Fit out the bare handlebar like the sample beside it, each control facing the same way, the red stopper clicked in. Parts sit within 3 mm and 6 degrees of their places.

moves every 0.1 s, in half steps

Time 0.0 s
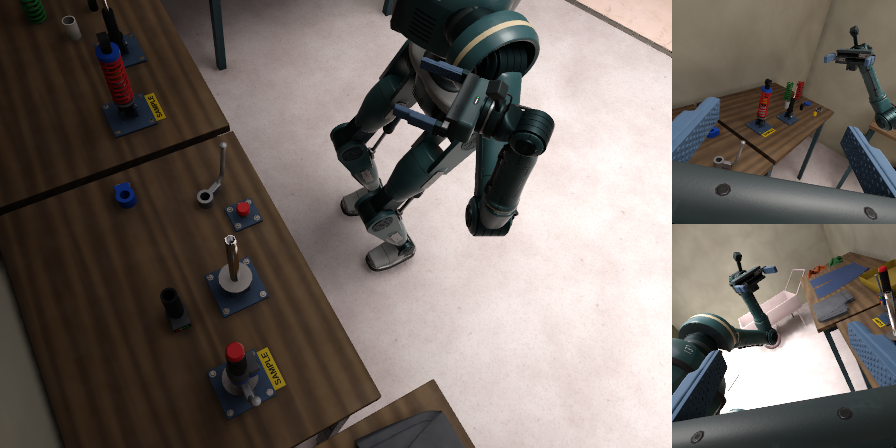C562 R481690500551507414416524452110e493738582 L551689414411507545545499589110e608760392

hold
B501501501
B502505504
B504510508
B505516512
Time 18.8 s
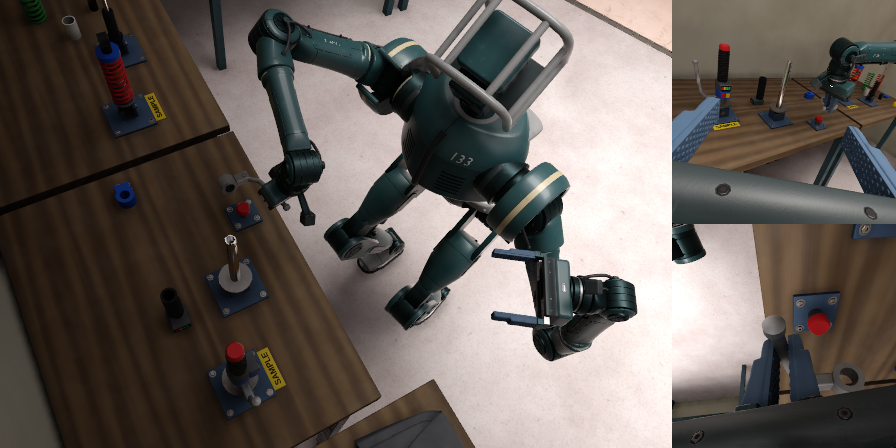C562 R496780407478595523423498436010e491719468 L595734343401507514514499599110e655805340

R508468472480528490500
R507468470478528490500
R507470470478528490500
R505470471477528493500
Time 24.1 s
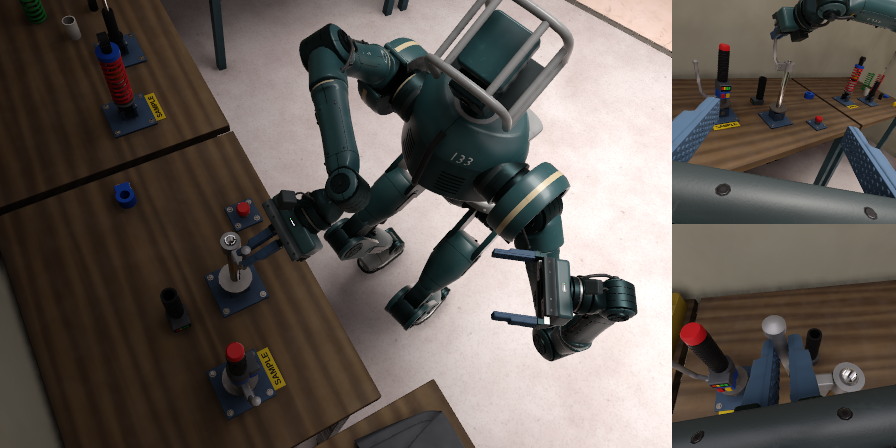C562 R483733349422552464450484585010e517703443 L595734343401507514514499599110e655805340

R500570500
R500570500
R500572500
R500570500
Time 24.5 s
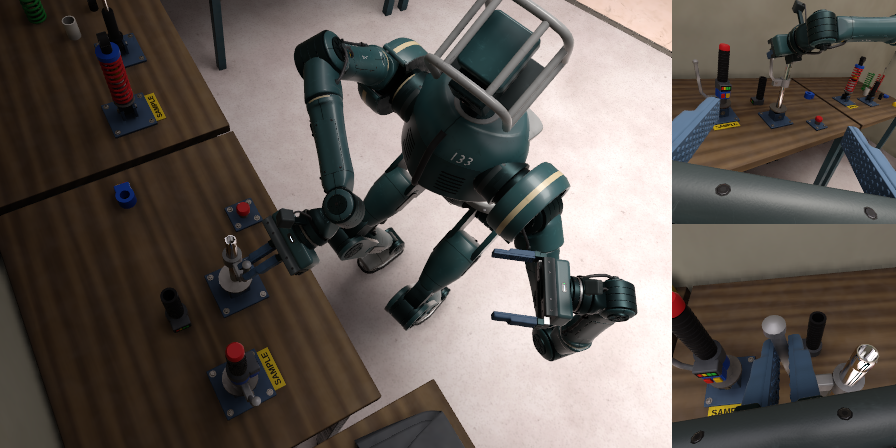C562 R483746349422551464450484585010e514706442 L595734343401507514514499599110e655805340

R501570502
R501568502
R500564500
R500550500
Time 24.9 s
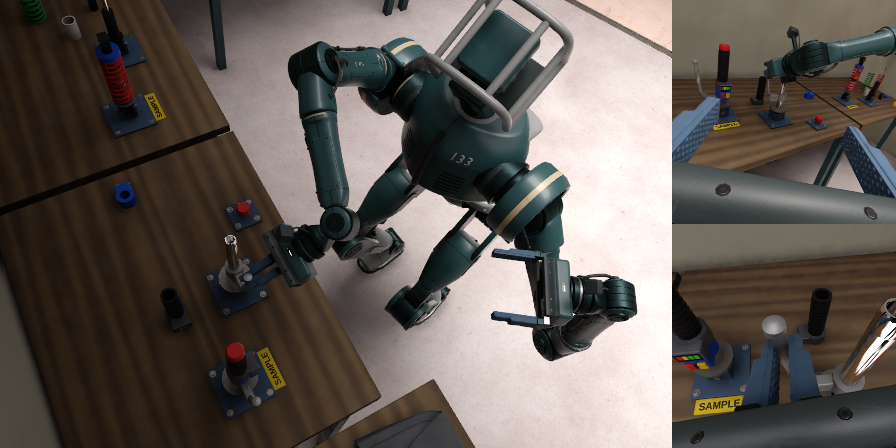C562 R483762349422552464450484585010e512711439 L595734343401507514514499599110e655805340

R500534500
R500526500e502506493
R500520500
R500510500
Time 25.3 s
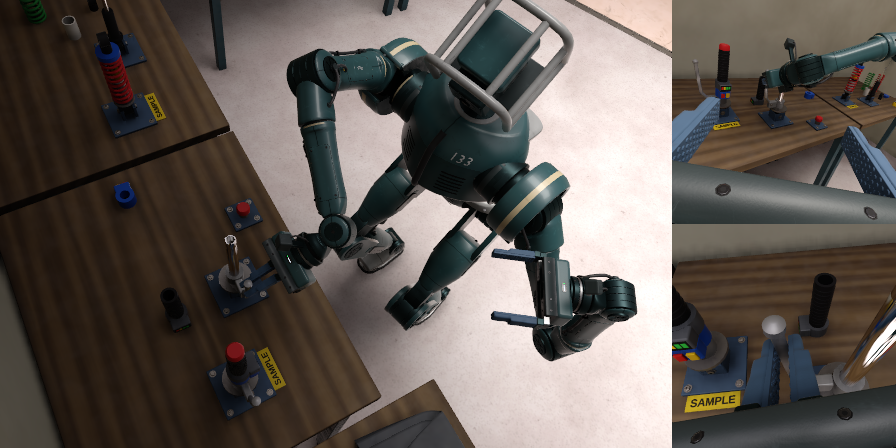C562 R483768349422552464450484585010e512713437 L595734343401507514514499599110e655805340

hold
hold
R500500500499500498516
hold
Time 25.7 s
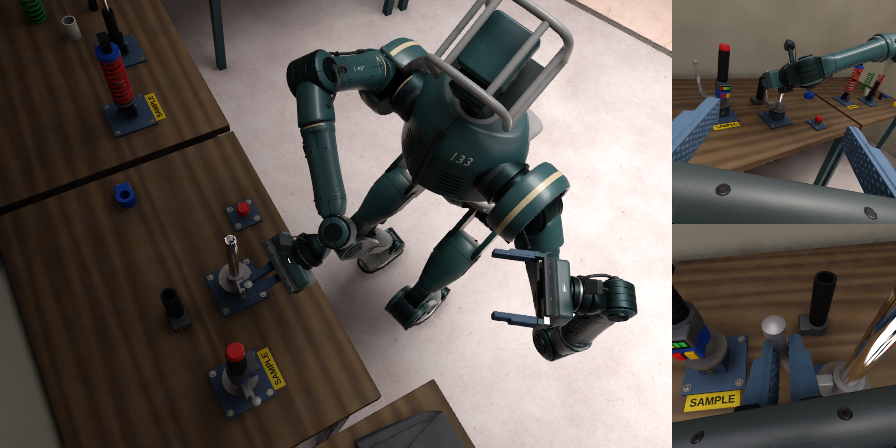C562 R483769349423552464450485585015e511713437 L595734343401507514514499599110e655805340

R500500500500500500500
hold
hold
hold
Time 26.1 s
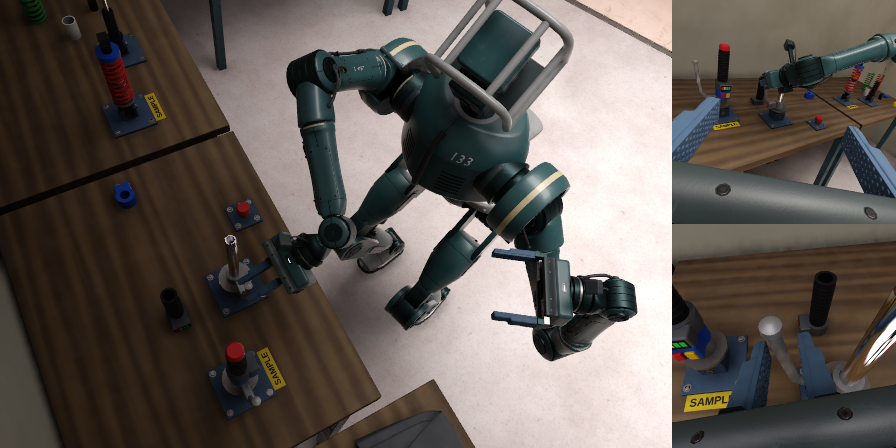C562 R483769349422552464450484585026e511713437 L595734343401507514514499599110e655805340

hold
hold
R503498501
R514490506
R528480514500500500504
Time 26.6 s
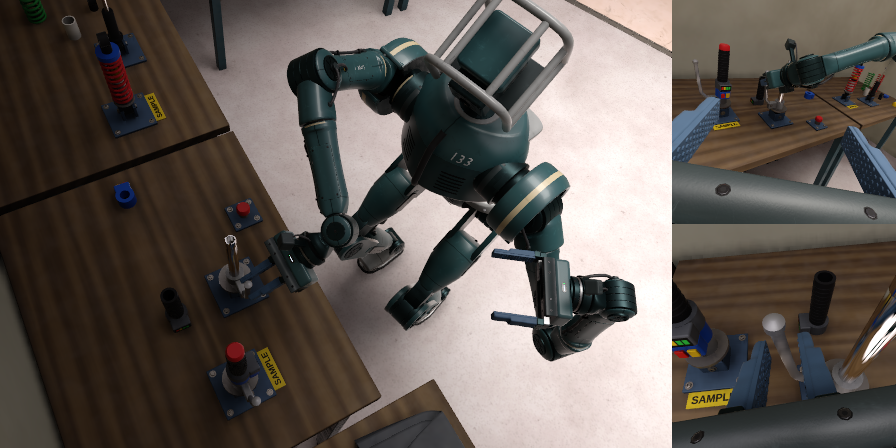C562 R485768349422552464450484585026e512712438 L595734343401507514514499599110e655805340

R545468521
R555458526500500500521
R545442529497498499500
R521432531497496499531
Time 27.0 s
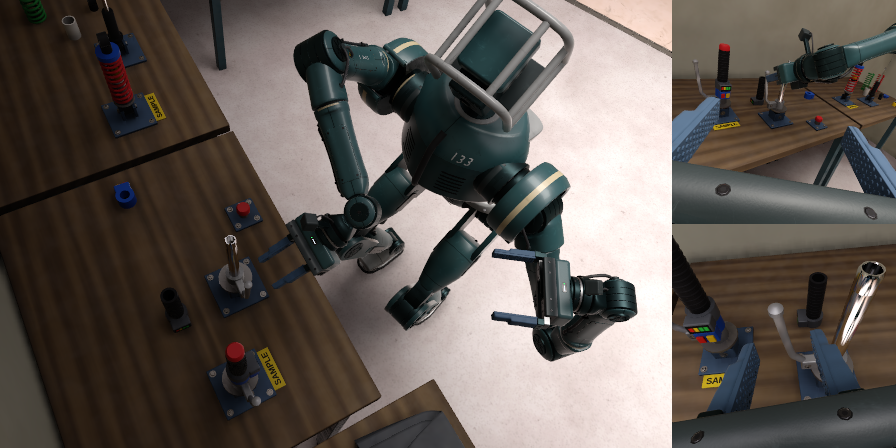C562 R494757355423552462449485585051e514706442 L595734343401507514514499599110e655805340

R482426535497494497500e487464565
R450428539495492497524
R426438545495492497500
R414454547496492499500
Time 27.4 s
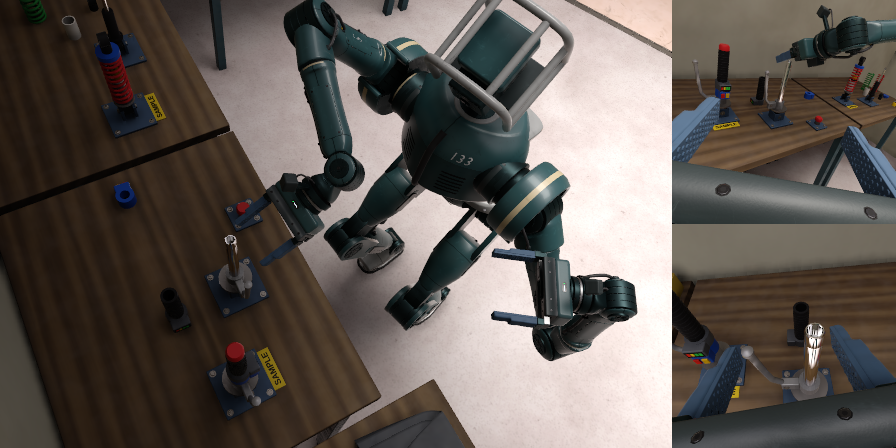C562 R483743364426552457444489582080e509700458 L595734343401507514514499599110e655805340

R409470550497494499500
R407480555497494499500e461516580
R407490557496494499500e465520581
R408500561496494499500e465528581
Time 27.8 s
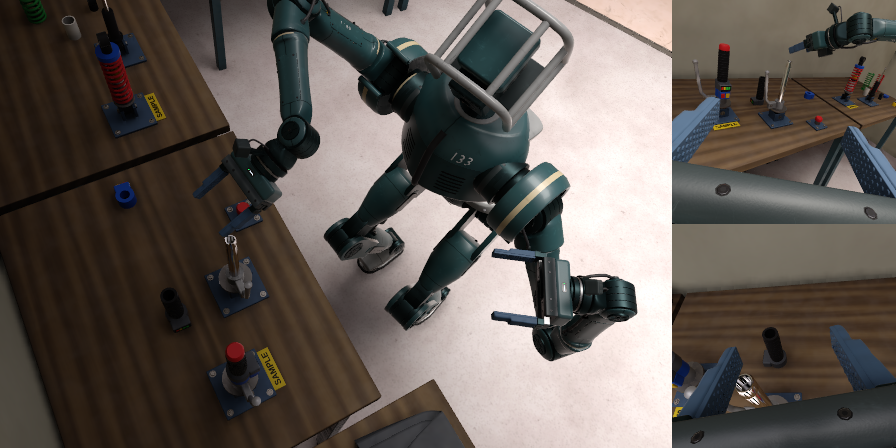C562 R463740376429551452440491580080e501704475 L595734343401507514514499599110e655805340

R411512562497494497500e466534578
R413520564497494499500e471538572
R416526565496494499500e475542571
R420534566496494499500e472558570
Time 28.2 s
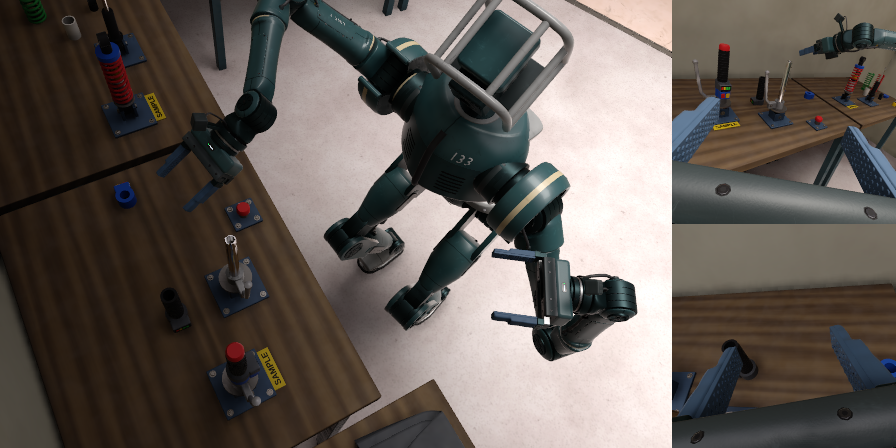C562 R445744389432551447436494577080e494712491 L595734343401507514514499599110e655805340

R425542566497496499500e471568566
R425548568497496499500e479564564
R431552566497496499500
R433560566497496499500e491564556
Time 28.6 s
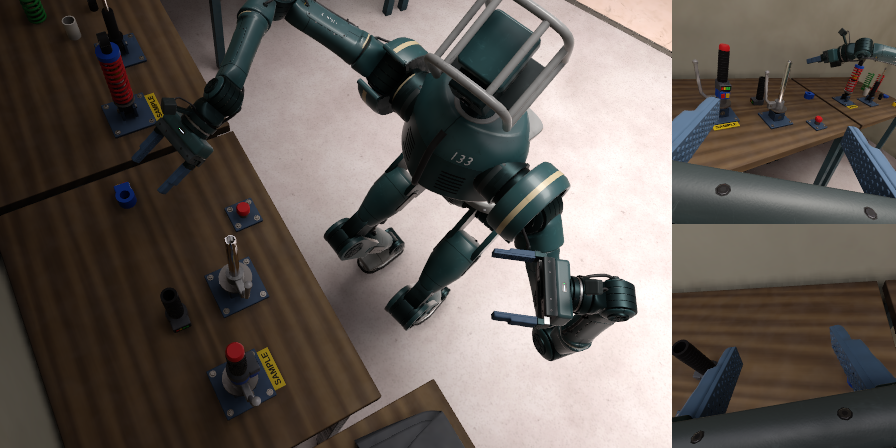C562 R432753402434550445434496575080e490725504 L595734343401507514514499599110e655805340

R439566564497496499500
R442570561497496499500
R448576559497496499500
R452582553497496499500
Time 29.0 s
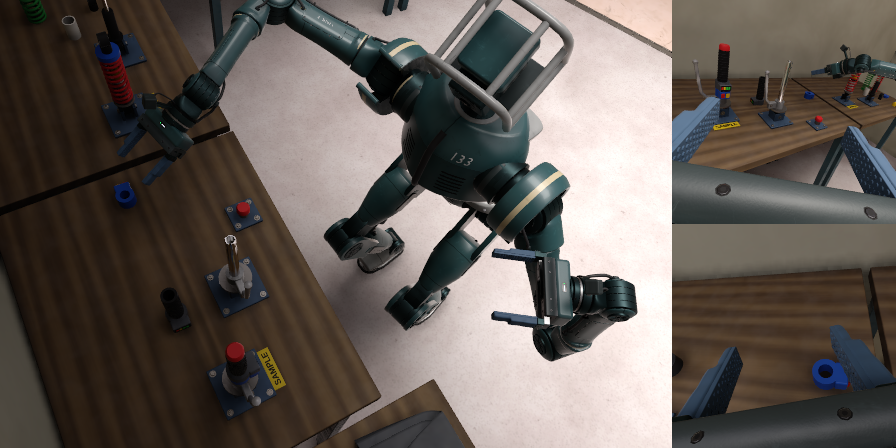C562 R418770416436550441432498573080e489737514 L595734343401507514514499599110e656805340

R457588550497496499500
R462592544
R471590535499498498500
R476584524499498498500
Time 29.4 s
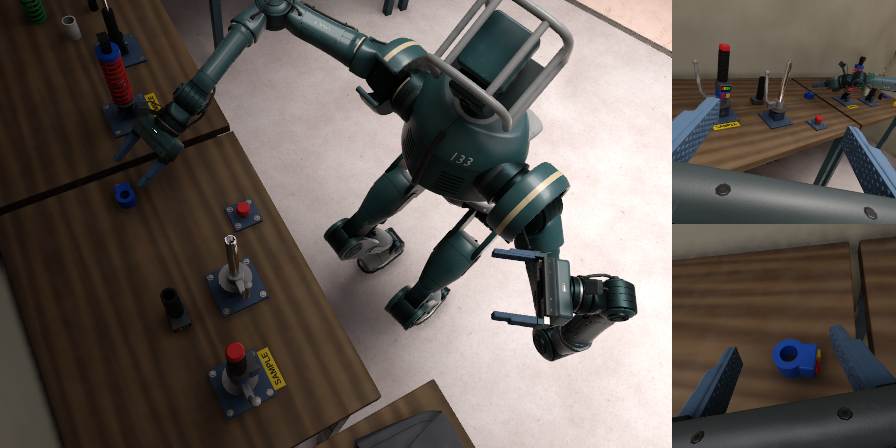C562 R411789425438550439430500571080e489745517 L595734343401507514514499599110e655805340

R486564515
R492544507
R497522503
hold
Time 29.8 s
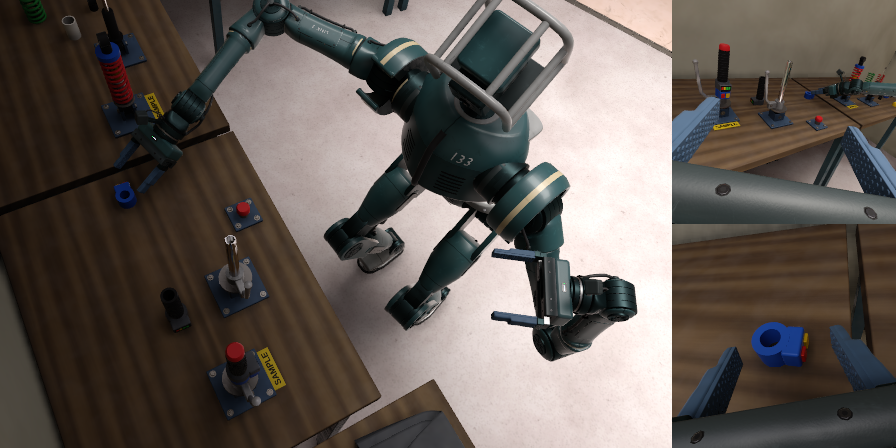C562 R409798426439550439430500571080e488748516 L595734343401507514514499599110e655805340

hold
hold
R494514487498498501500
R490528476
R484536471
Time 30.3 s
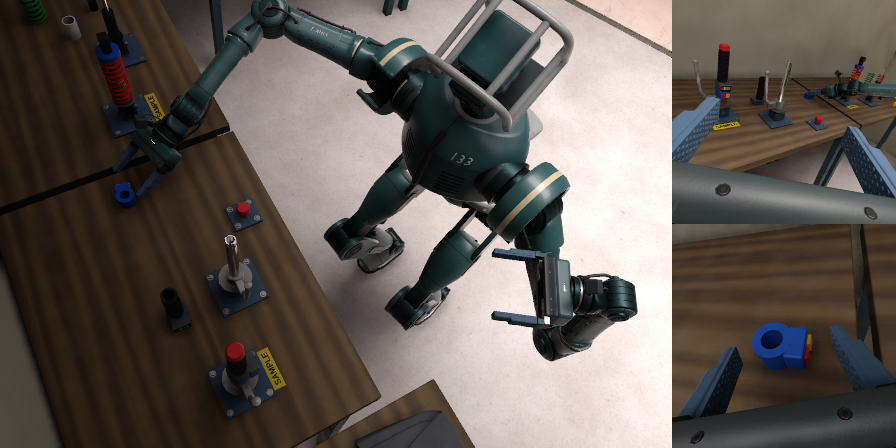C562 R408800424439550438429500570080e487749513 L595734343401507514514499599110e656805340

R481534475500500500492
R481528479
R484524484
R491512492
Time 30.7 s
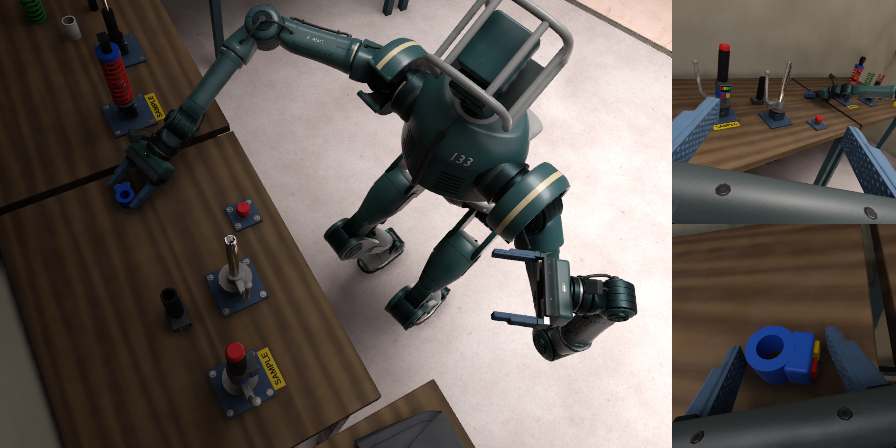C562 R405806419439550438429500570072e484752506 L595734343401507514514499599110e655805340

hold
hold
R500500500500500500460
R500500500500500500460
